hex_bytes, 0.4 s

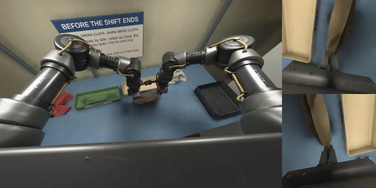R 133 594 393, -2 100 8, -24 -8 97, 4. L -43 594 349, -2 100 8, 24 8 -97, 7. Base. Head -3 57. Camera 670, 0 84 54, 100 0 0

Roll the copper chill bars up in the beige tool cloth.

82E8DF7227717FD800FCF7CC71B729896806804ED7800800800800800
